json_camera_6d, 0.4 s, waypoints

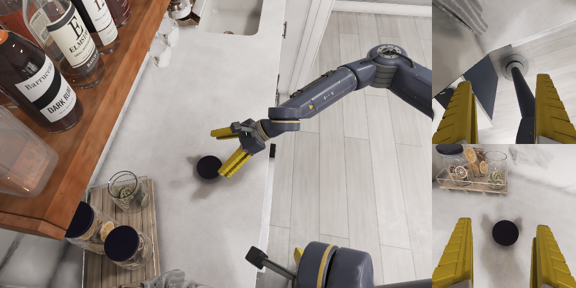R 6 34 872, -77 44 46, -17 -84 51, 110. L 149 283 520, 5 51 86, 41 -80 45, 110. Camera 894, -5 -51 -86
{"right": {"position": [0.006, 0.034, 0.872], "rotation": [-0.612, -0.319, -0.723, -0.170, -0.841, 0.514], "gripper": 0.110}, "left": {"position": [0.149, 0.283, 0.520], "rotation": [-0.912, -0.328, 0.244, 0.406, -0.798, 0.446], "gripper": 0.110}}

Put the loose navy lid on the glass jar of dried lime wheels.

{"right": {"position": [-0.025, 0.058, 0.922], "rotation": [-0.575, -0.324, -0.751, -0.183, -0.844, 0.504], "gripper": 0.110}, "left": {"position": [0.149, 0.283, 0.519], "rotation": [-0.912, -0.328, 0.245, 0.406, -0.798, 0.445], "gripper": 0.110}}
